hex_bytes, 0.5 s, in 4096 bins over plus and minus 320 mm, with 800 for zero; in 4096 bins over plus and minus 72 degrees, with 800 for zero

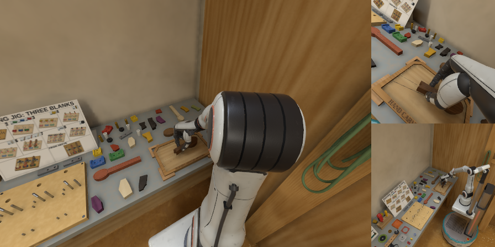R -27 621 518, -15 98 -15, -69 0 72, 5, tips 21 47 176, 22 84 178, 9 64 89, -14 61 79, -31 59 72. Base. Camera 672, 0 66 75, 100 0 0

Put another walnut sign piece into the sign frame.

7E4800807800800800FFF800800800800800800800800800800800800800800800800800800
